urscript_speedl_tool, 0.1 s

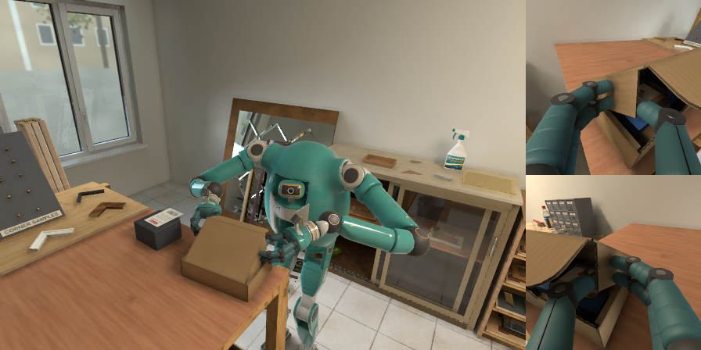R -182 539 830, -1 16 -99, -100 0 1, 1, tips 0 -13 147, 12 3 144, -12 5 144. L 12 541 726, -88 21 -42, -44 -2 90, 8, tips 0 18 146, 12 -9 147, -12 -6 145. Base. Camera 637, 1 38 93, 100 -2 0

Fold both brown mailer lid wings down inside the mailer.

speedl(in_tool([0.000, 0.029, 0.007, -0.11, 0.00, -0.10]), a=5) # right
rq_move(255) # right
set_thumb([0.000, 0.000, 0.000]) # right
set_index([0.000, 0.000, 0.000]) # right
set_middle([0.000, 0.000, 0.000]) # right
speedl(in_tool([0.006, -0.001, 0.055, 0.17, 0.02, -0.03]), a=5) # left
rq_move(255) # left
set_thumb([0.000, 0.000, 0.000]) # left
set_index([0.000, 0.000, 0.000]) # left
set_middle([0.000, 0.000, 0.000]) # left
set_base([0.000, 0.000, 0.00])
